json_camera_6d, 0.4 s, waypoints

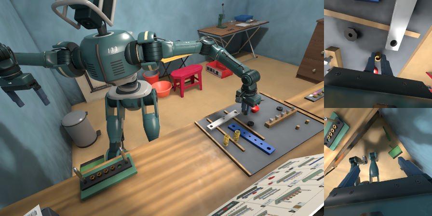R -533 -21 660, 13 79 60, -99 6 13, 110. L 454 18 865, 22 75 62, -42 -50 75, 17. Base. Camera 623, -13 -79 -60
{"right": {"position": [-0.533, -0.021, 0.660], "rotation": [-0.069, 0.611, -0.788, -0.990, 0.058, 0.132], "gripper": 0.110}, "left": {"position": [0.454, 0.018, 0.865], "rotation": [-0.878, 0.432, -0.207, -0.424, -0.501, 0.754], "gripper": 0.017}, "base": [0.000, 0.000, 0.000]}

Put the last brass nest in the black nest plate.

{"right": {"position": [-0.533, -0.021, 0.660], "rotation": [-0.069, 0.611, -0.788, -0.990, 0.058, 0.132], "gripper": 0.110}, "left": {"position": [0.438, 0.001, 0.846], "rotation": [-0.878, 0.432, -0.207, -0.424, -0.501, 0.755], "gripper": 0.009}, "base": [0.000, 0.000, 0.000]}
